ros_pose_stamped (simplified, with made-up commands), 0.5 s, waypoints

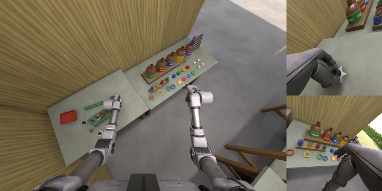R 514 -351 219, 0 0 -100, 100 0 0, 96, tips 15 -12 123, 26 105 124, 5 106 125, -16 106 122, -40 102 103. L 524 252 32, 0 0 -100, -100 2 0, 22, tips 15 -29 124, 22 -65 125, 5 -65 125, -12 -59 122, -31 -60 110. Base. Camera 216 0 954, 36 0 -93, 0 -100 0
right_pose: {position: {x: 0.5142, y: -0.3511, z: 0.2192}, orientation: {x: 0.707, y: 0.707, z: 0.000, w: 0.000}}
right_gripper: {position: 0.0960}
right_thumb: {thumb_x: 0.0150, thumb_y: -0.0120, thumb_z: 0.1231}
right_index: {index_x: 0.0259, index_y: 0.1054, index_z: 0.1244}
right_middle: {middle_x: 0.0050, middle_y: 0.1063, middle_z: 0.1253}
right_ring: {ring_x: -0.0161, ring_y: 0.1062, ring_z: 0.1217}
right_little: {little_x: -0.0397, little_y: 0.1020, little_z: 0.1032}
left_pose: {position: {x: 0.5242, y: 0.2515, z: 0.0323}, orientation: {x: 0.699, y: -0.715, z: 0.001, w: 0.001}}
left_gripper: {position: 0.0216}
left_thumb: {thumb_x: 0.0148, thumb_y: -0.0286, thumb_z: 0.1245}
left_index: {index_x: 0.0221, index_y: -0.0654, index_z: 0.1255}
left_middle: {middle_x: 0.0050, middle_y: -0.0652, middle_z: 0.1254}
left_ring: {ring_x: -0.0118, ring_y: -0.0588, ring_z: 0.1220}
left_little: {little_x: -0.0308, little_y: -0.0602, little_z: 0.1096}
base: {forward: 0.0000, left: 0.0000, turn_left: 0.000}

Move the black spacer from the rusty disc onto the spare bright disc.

right_pose: {position: {x: 0.5140, y: -0.3512, z: 0.2192}, orientation: {x: 0.707, y: 0.707, z: 0.000, w: 0.000}}
left_pose: {position: {x: 0.5239, y: 0.2515, z: 0.0312}, orientation: {x: 0.699, y: -0.715, z: 0.001, w: 0.001}}
left_gripper: {position: 0.0302}
left_thumb: {thumb_x: 0.0146, thumb_y: -0.0225, thumb_z: 0.1245}
left_index: {index_x: 0.0227, index_y: -0.0708, index_z: 0.1253}
left_middle: {middle_x: 0.0050, middle_y: -0.0713, middle_z: 0.1254}
left_ring: {ring_x: -0.0124, ring_y: -0.0659, ring_z: 0.1220}
left_little: {little_x: -0.0326, little_y: -0.0674, little_z: 0.1096}
base: {forward: -0.0001, left: -0.0001, turn_left: 0.000}
